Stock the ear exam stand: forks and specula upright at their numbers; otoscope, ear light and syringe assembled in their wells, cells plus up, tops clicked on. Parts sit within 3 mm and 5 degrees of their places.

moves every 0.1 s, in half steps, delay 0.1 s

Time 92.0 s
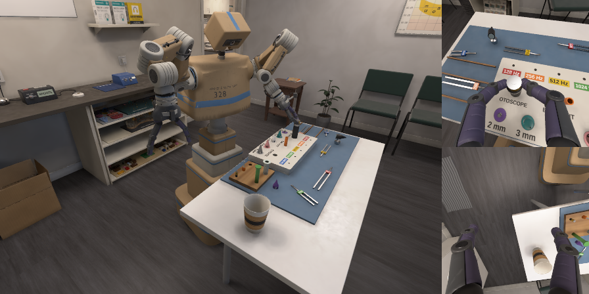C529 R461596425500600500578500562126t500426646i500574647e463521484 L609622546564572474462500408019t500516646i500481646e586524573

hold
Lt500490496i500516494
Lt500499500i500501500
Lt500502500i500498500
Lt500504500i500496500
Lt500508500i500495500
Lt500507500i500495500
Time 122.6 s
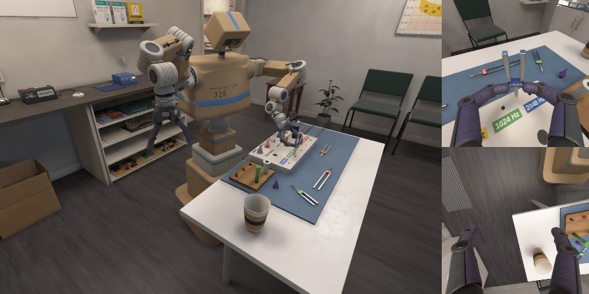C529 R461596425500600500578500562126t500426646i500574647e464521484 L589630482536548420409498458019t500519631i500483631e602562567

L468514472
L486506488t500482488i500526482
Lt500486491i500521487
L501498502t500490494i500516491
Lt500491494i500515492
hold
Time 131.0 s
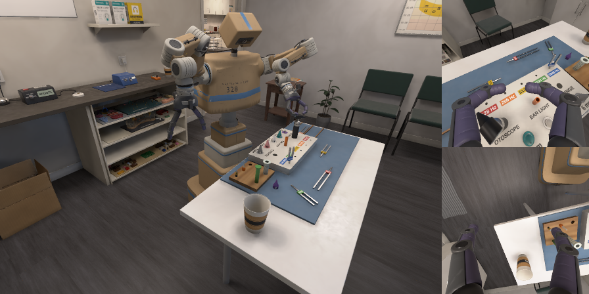C529 R475596459500600500582500557126t500426646i500574647e483521520 L610606532531560427408500461030t500524630i500477630e629535606

B480571485
B480571485
B480571485
B480569485
B481567485
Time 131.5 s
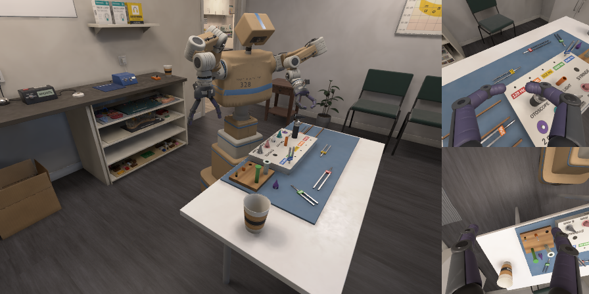C529 R491596491500600500585500553126t500426646i500574647e501521552 L629606556527560425406500466030t500524630i500477630e653535629

B482564486
B483560487
B484556488
B485550489
B487543491
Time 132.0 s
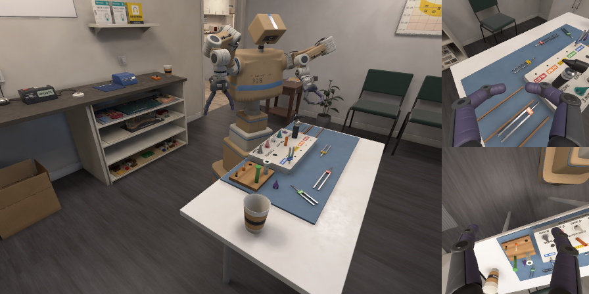C529 R505596518500600500587500549126t500426646i500574647e518521577 L647606577524560424405500470030t500524630i500477630e673535648

B489536492
B492528494
B494520496
B497512498
B499505498
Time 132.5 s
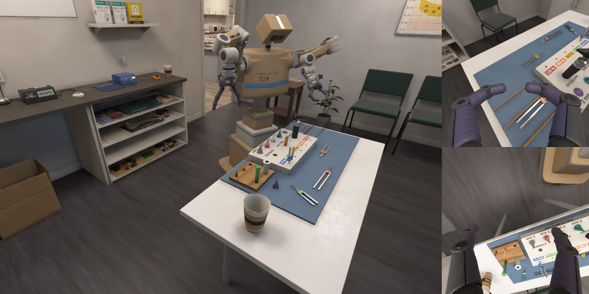C529 R513596531500600500588500547126t500426646i500574647e526521588 L656606587522560423404499472030t500524630i500477630e682535656

B499504493
B497506485
B496511476
B495516467
B493520458
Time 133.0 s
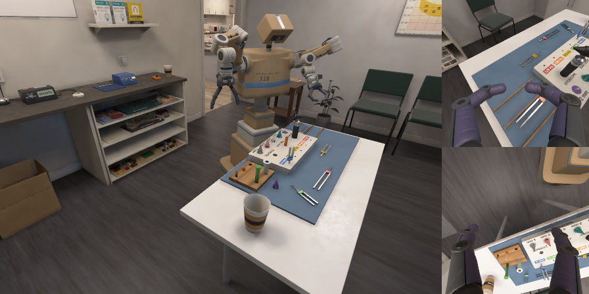C529 R508596538500600500591500542126t500426646i500574647e524521596 L653606586518560422403500478030t500524630i500477630e684535653

B492524450
B491528442
B490531436
B489533432
B488537424
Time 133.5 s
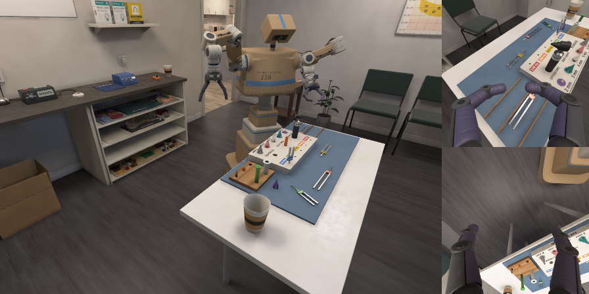C529 R491596565500600500597500523126t500426646i500574647e517521621 L643606583502560420400500497030t500524630i500477630e686535642

B488538421
B488540418
B488540417
B488542415
B488542413
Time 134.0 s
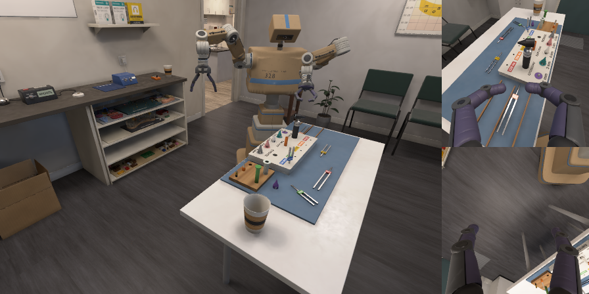C529 R476596611500600500600500494126t500426646i500574647e518521657 L627606583479560423404500527030t500524630i500477630e685535627

L503496503500500500500 B488540417
B488539419
B488539420
B489538423
B489535429
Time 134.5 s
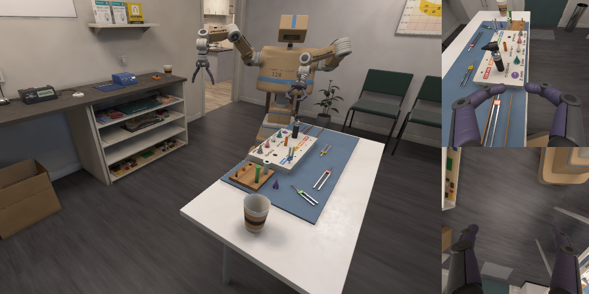C529 R475596659500600500593500464126t500426646i500574647e528521690 L611606588457560433416500554030t500524630i500477630e680535613

B490531436
B491528442
B492524450
B493520458
B494516466
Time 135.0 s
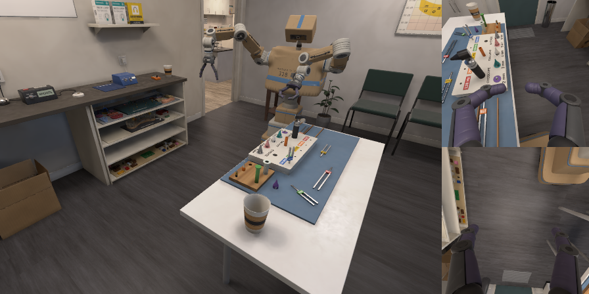C529 R484596693500600500584500445126t500426646i500574647e541521711 L601606595444560444429500571030t500524630i500477630e674535605

B496513473
B497508483
B499504492
hold
hold
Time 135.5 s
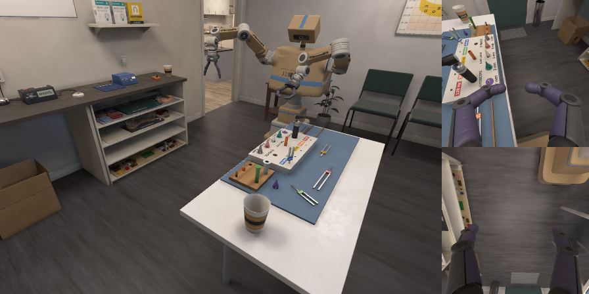C529 R488596704500600500580500440126t500426646i500574647e545521716 L598606597440560448434500575030t500524630i500477630e672535603

hold
hold
L508500494506494504500e507496497
L514504483517484510500e519492494
L523508468531472517500e533502481
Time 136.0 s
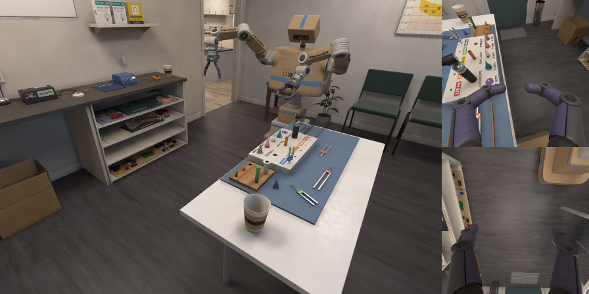C529 R488596704500600500580500440126t500426646i500574647e545521715 L599607596440561448432496573030t500524630i500477630e674534603

L530512459542462521500e550520463
L537514449548454525500
L537516445549450527500
L539516444549446529500
L537518445549444527500
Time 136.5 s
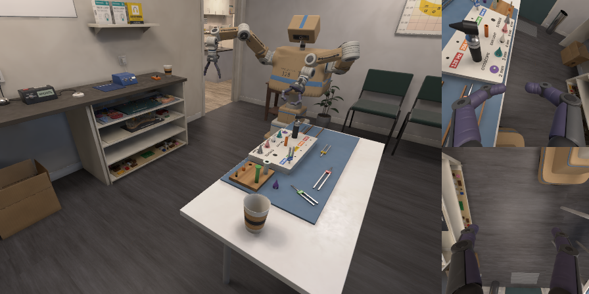C529 R488596703500600500580500440126t500426646i500574647e545521716 L607611584446569451416458534030t500524630i500477630e688540593

L537518445548444525500
L539518444548442525500
L539520444545440524500
L539522444544440522500
L537520445543438523500
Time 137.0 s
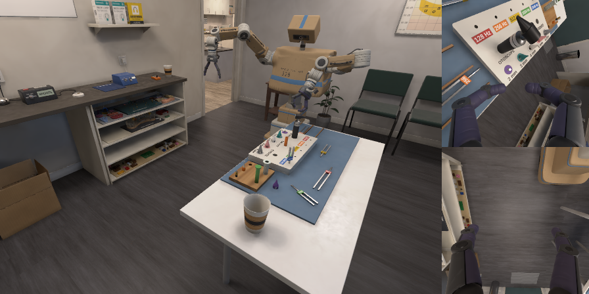C529 R488596703500600500580500440126t500426646i500574647e545521716 L616617569454577456428439467030t500524630i500477630e700548588

L537520445540438522500
L538522447539436520500
L539524444538434518500
L539526444537434519500
L537530445534434518500
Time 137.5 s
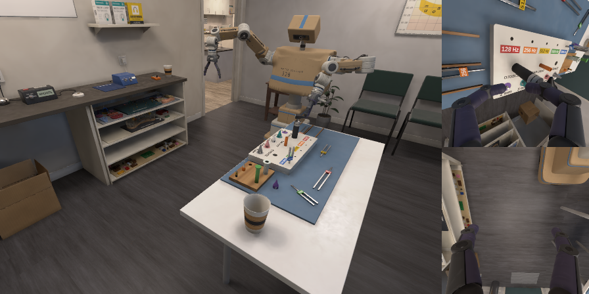C529 R488596703500600500580500440126t500426646i500574647e545521716 L626624554463585462474451417030t500524630i500477630e705555586

L539536444534430518500
L536536447533432516500
L537538445532430514500
L537538445530428513500
L537540445527430512500
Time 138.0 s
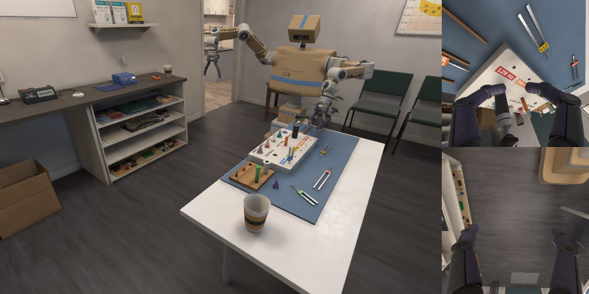C529 R488596703500600500580500440126t500426646i500574647e545521716 L636634540472591469537480409030t500524630i500477630e702562586

L538540447524432511500e454522505
L539540444519444509500e444518507
L537536445513458505500
L531528456505476502500
L522520471501488502500
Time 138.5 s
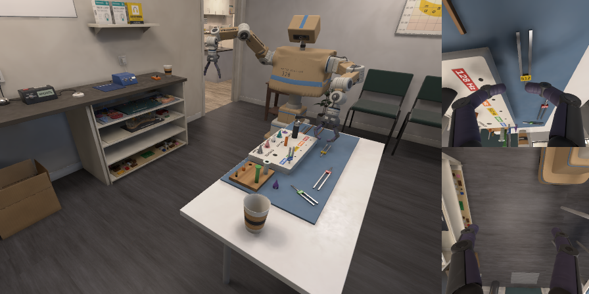C529 R488596703500600500580500440126t500426646i500574647e545521715 L645645525479594474578500437030t500524630i500477630e689568588

L513508486
hold
L503496503
hold
hold
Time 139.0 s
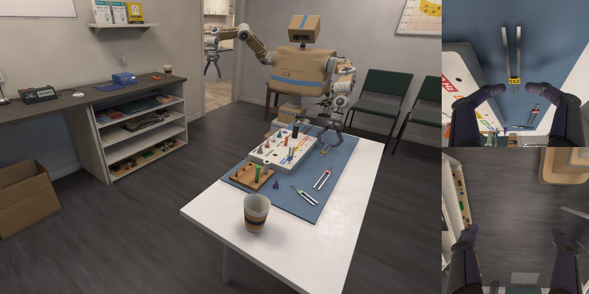C529 R488596703500600500580500440126t500426646i500574647e545521716 L647647521479594474579501439030t500524630i500477630e685570589

hold
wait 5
L503506507
L501516506
L501528506498502501500
L501534506
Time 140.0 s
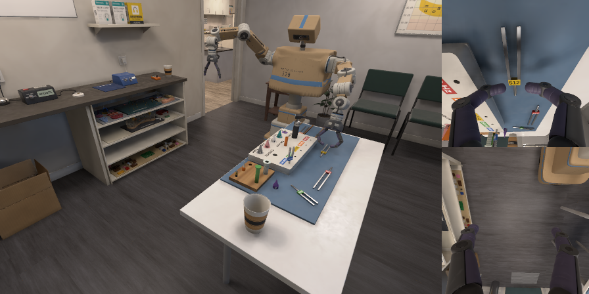C529 R488596703500600500580500440126t500426646i500574647e545521716 L647650521479594474579500439030t500524630i500477630e684572589

L502528506
L502516506
L503506507
hold
hold
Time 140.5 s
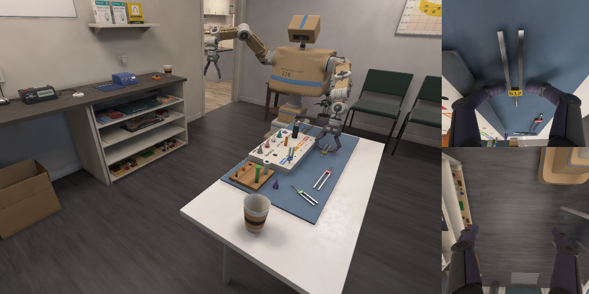C529 R488596703500600500580500440126t500426646i500574647e545521716 L646656521479594473579500439030t500524630i500477630e682576590

Lt500494500i500505500
hold
Lt500495500i500505500
Lt500500501i500502500
Lt500499498i500505497
hold
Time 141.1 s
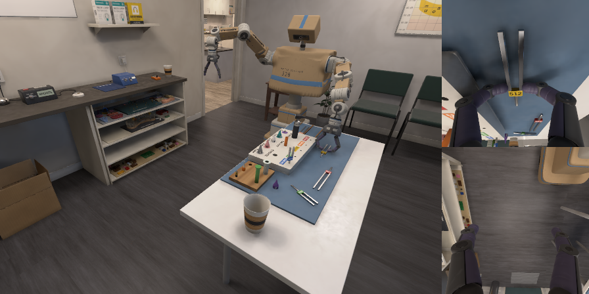C529 R488596703500600500580500440126t500426646i500574647e545521716 L646655521479594473579500439020t500519629i500482630e683575590

Lt500498498i500505498
Lt500497499i500505499
Lt500496499i500506499
Li500507498
Lt500494498i500508497
L504496505i500509496
L504488505t500493497i500510496
L502476506498504501500t500492496i500511495
L495458504493518499500i500512494
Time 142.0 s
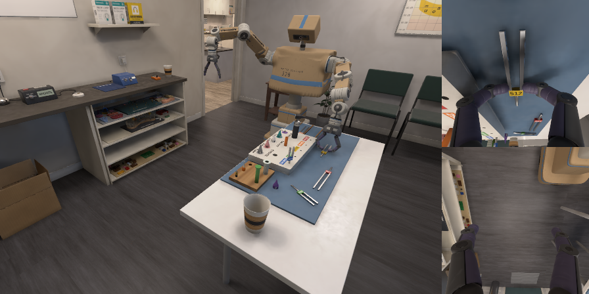C529 R488596703500600500580500440126t500426646i500574647e545521716 L646654521479594473579500438020t500519630i500482631e684574589

L490448502486536497500t500491495i500513493
L485452500477554497500i500514493
L480462498472566495500t500490495i500515492
L474470496466570493500
L473474494464572492500t500489494i500516491
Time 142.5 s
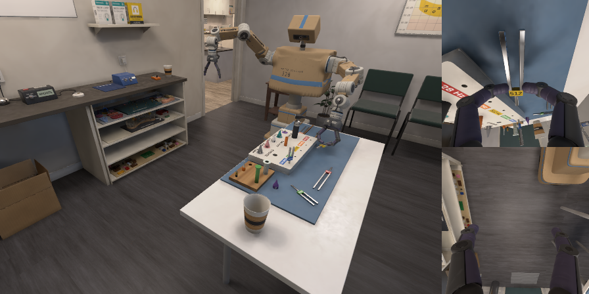C529 R488596703500600500580500440126t500426646i500574647e545521716 L642644520469589467546484413020t500519630i500482631e696567586

L475476493461570491500i500517491
L475476493458570488500t500488493i500518490
L473476494457568486500
L473476494455566487500t500487493i500519489
L473476494452564486500t500487492i500520488
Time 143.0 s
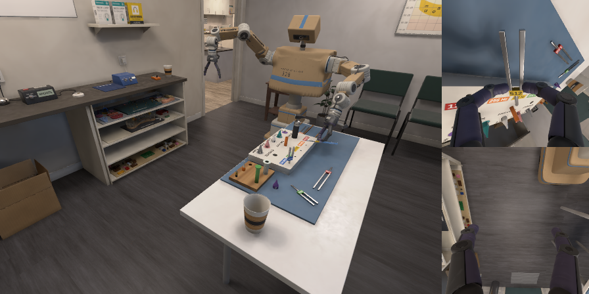C529 R488596703500600500580500440126t500426646i500574647e545521716 L634638517456580460485449415020t500519630i500482631e702565586

L475474493449562483500i500521488
L475476491446560480500
L473476492446558480500t500485491i500522487
L473476492443556479500
L475476493442552477500t500485490i500523485e497514499
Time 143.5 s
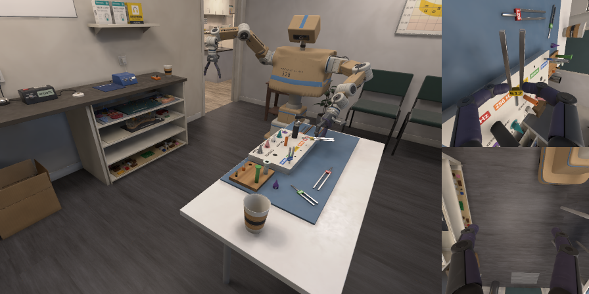C529 R488596703500600500580500440126t500426646i500574647e545521716 L626632515444568453439428467020t500518631i500482631e703563586

L473476494440550476500
L475476493438548477500t500484489i500525484
L473476494435546476500e496520500
L475476493434544474500t500483489i500526483e496526500
L475480493434540474500e488530498
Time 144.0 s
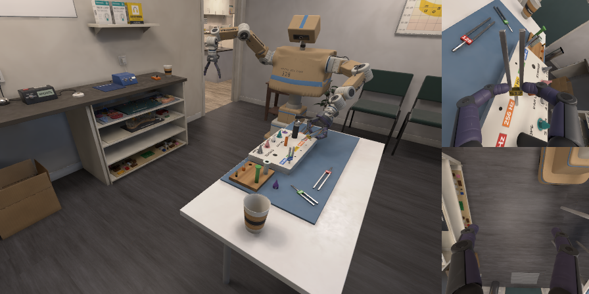C529 R488596703500600500580500440126t500426646i500574647e545521716 L619627512435553445424445535020t500518631i500482631e703567585

L473482492434536474500t500482488i500527482
L470496491437532475500
L468504492443526479500
L473510492458518483500
L481508495476508491500t500483489i500525484
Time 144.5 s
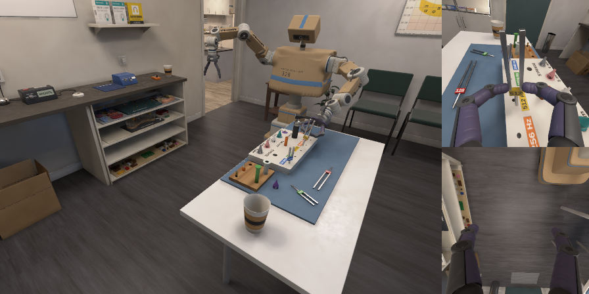C529 R488596703500600500580500440126t500426646i500574647e545521716 L610625509429537440434492574020t500518631i500482631e696573586

L490502498490504498500t500487492i500520488
L499500503t500490494i500515492
L502496504498500501500t500491495i500514493
hold
hold
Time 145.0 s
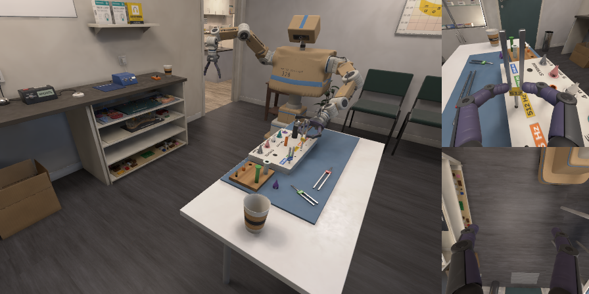C529 R488596703500600500580500440126t500426646i500574647e545521716 L608626508428534440436500576020t500519631i500482631e694575587

hold
hold
hold
L502496504
hold
L502496504
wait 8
L503498503
L506500504498504501500
L508502503496506502500
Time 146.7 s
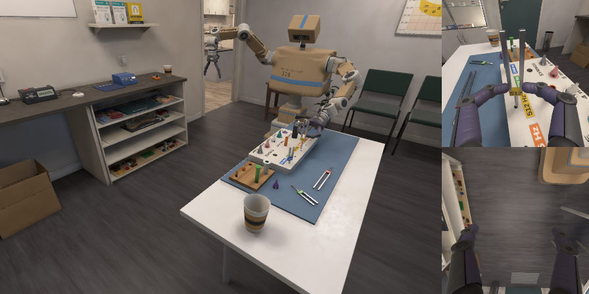C529 R488596703500600500580500440126t500426646i500574647e545521716 L608626509428534440436500577020t500519631i500482631e694575587

L508504503499508503500
L505506502499506503500
L503506503
L502508504
L502508504
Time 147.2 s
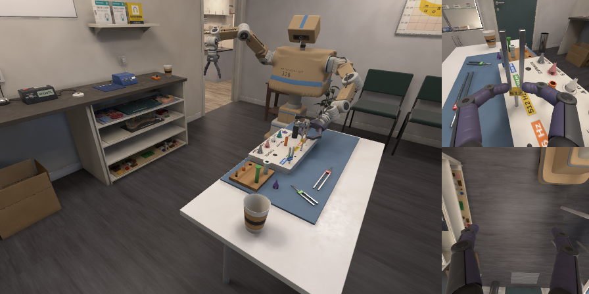C529 R488596703500600500580500440126t500426646i500574647e545521716 L609629509425532443439500580020t500519631i500482631e694579587

L502508504
L502506504
L502508504
L503506503
L503508503
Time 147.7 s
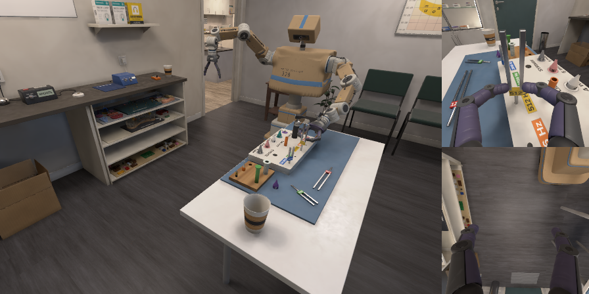C529 R488596703500600500580500440126t500426646i500574647e545521716 L609632509425532443439500580020t500519631i500482631e693581588

L503508503
L502508504
L502506504
L502506506
L503506503
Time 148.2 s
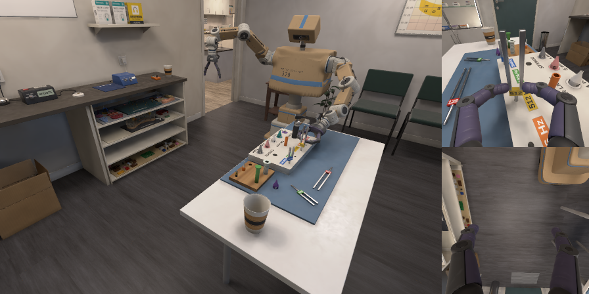C529 R488596703500600500580500440126t500426646i500574647e545521716 L609635509425532443439500580020t500519631i500482631e692584589

L502502504
hold
hold
Lt500495497i500507497
L503496503t500501500i500501500
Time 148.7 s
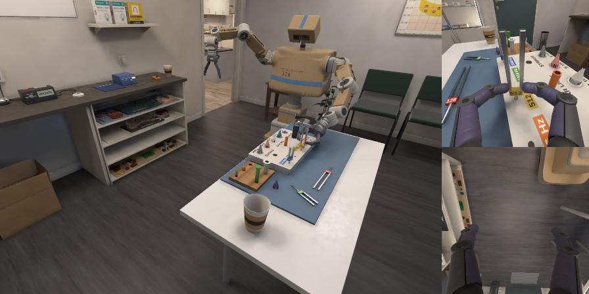C529 R488596703500600500580500440126t500426646i500574647e545521716 L609636509425532443439500580020t500519631i500482631e691585589

Lt500502500i500498500
Lt500505500i500495500
Lt500507500i500493500
Lt500505500
hold
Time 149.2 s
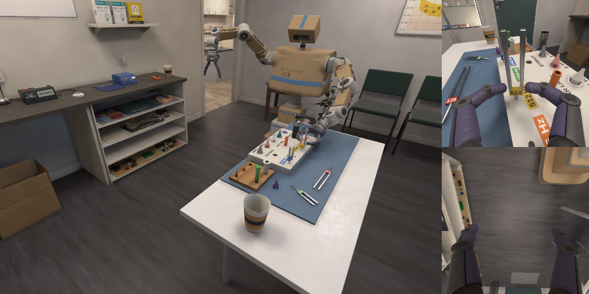C529 R488596703500600500580500440126t500426646i500574647e545521716 L609636509425532443439500580032t500525631i500477631e691585589

hold
Lt500499499
hold
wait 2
L511494510
L521490517
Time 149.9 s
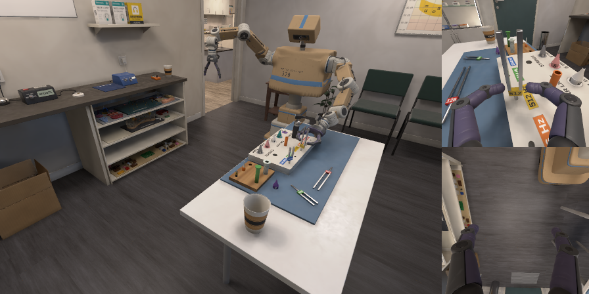C529 R488596703500600500580500440126t500426646i500574647e545521716 L609636509425532443439500580033t500525630i500476631e692584589

L536480528502498499500
L544470536504498500500
L544448536511496500500
L538428534519494498500
L535426535532486497500
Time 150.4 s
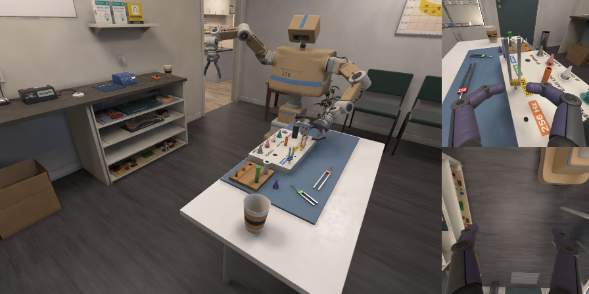C529 R488596703500600500580500440126t500426646i500574647e545521716 L618628516427535442437496577033t500525630i500476631e709569585

L535436541545480498500e549432507
L539458555555470496500
L540478568563462495500
L537490576562454493500
L530500579561450491500
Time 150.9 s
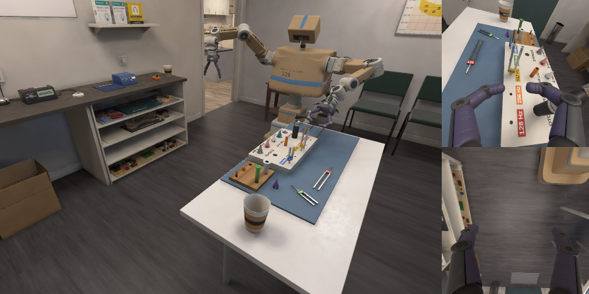C529 R488596703500600500580500440126t500426646i500574647e545522716 L628618529441561447420469552033t500525630i500476631e717554587

L523514584558444488500
L518528586555440485500
L511540587549436483500
L507548586545434483500
L505556587538432482500e388500513
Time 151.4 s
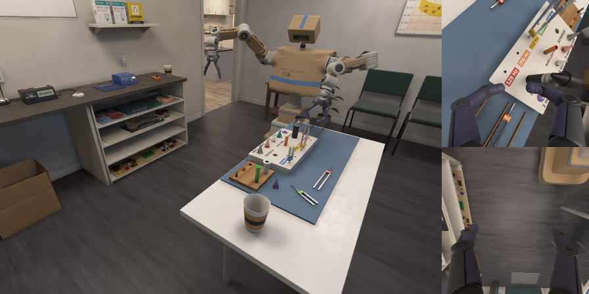C529 R488596703500600500580500440126t500426646i500574647e545522716 L633625551473588461406467489033t500525630i500476631e701548588

L506560589534428477500e380500524
L505558587526430476500e377506533
L506558585520432476500e386518538
L510556583514440477500e403526538
L513550575509454481500e428528531
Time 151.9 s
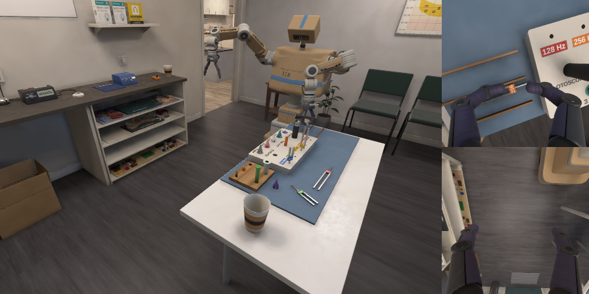C529 R488596703500600500580500440126t500426646i500574647e545521716 L635642574511597479429493430033t500525630i500476631e673550596

L512538558506474489500e457518521
L510526539504488494500e475510513
L506510519502496499500e491508504
hold
hold
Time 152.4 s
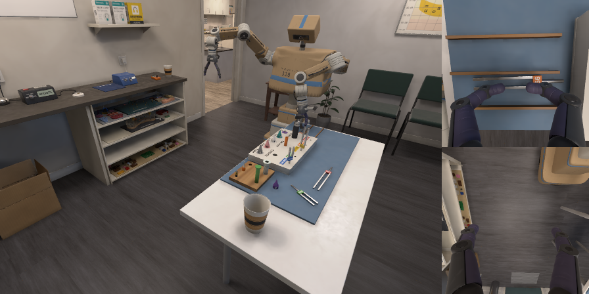C529 R488596703500600500580500440126t500426646i500574647e545521715 L637649585521597485442500419033t500525630i500476631e668553598

L503498501
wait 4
L504498498
hold
hold
hold
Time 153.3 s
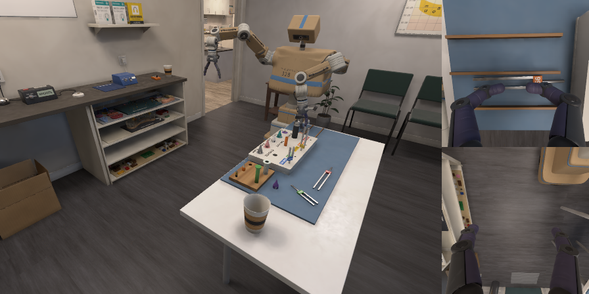C529 R488596703500600500580500440126t500426646i500574647e545521716 L637649585521597485441501419033t500525630i500476631e668553598

L503498501
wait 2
L503506501
L503516501
L503524501
L503526501498500501500
L501524502
L499514503
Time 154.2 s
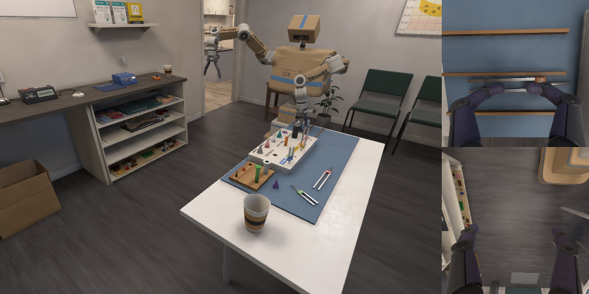C529 R488596703500600500580500440126t500426646i500574647e545521716 L637655585521597485441500419033t500525630i500476631e667557598

L494506507501502502500
L488504514501504502500t500500501i500501499
L486504517t500501502
L486504517502504499500
L490502513502504499500t500502503
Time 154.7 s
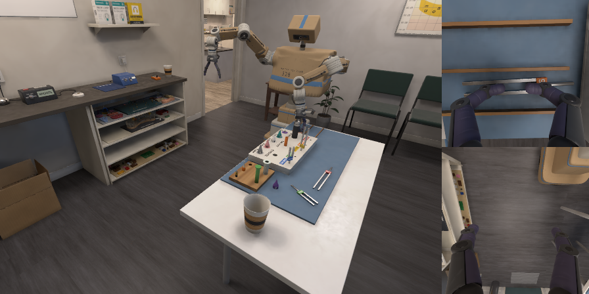C529 R488596703500600500580500440126t500426646i500574647e545521716 L635656586520597484440499420031t500523628i500476630e665558600

L495504509
Lt500502503
hold
Lt500503503
Lt500503504
L499502507t500504504
L498494505
L500484504501498502500
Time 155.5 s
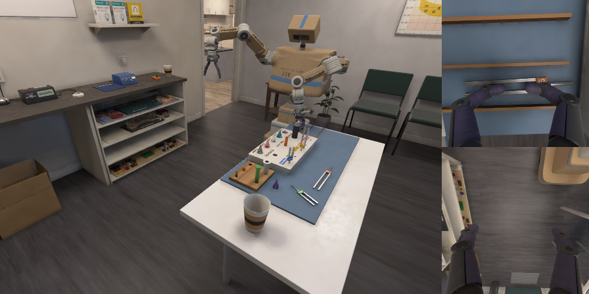C529 R488596703500600500580500440126t500426646i500574647e545521716 L634655587520597484440499420031t500524630i500476630e664558600

L503474501496486506500
L504468500491472515500t500496499i500504500
L506474499484454524500t500493496i500507498
L504484500483440531500t500495498i500503501
L502490499484432538500t500494497i500508497
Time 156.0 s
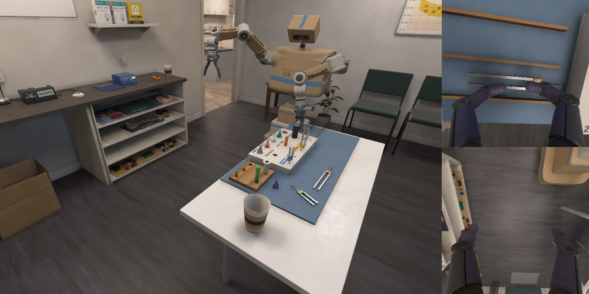C529 R488596704500600500580500440126t500426646i500574647e545521716 L633650587512597480462485409024t500522630i500481629e672554596

L502492499488430542500t500499500i500499501e546506476
L503492501490430543500t500497498i500507497e547504478
L503492501493428544500t500502501i500496502e544506481
L502492499496430545500
L502490499499432548500
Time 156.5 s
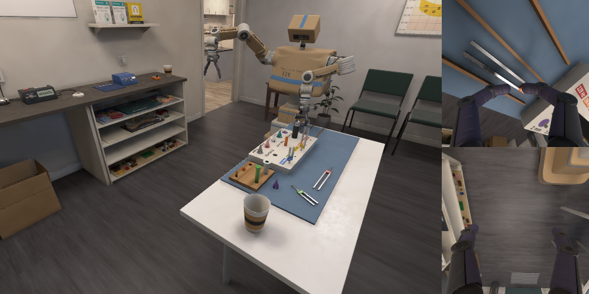C529 R488596703500600500580500440126t500426646i500574647e545522716 L633649587490595471531475408019t500519629i500483629e684556590

L504492498503436547500
L504494498506442543500
L503494501504454535500
L501494502504470524500
L503496501501484513500
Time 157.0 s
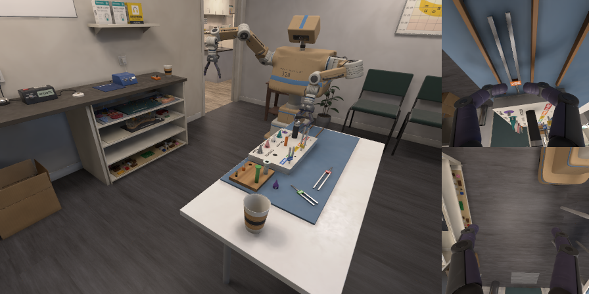C529 R488596703500600500580500440126t500426646i500574647e545522716 L632647586473589463577497436024t500520630i500480631e692560587

hold
L503498501500500500500
hold
hold
L500506500
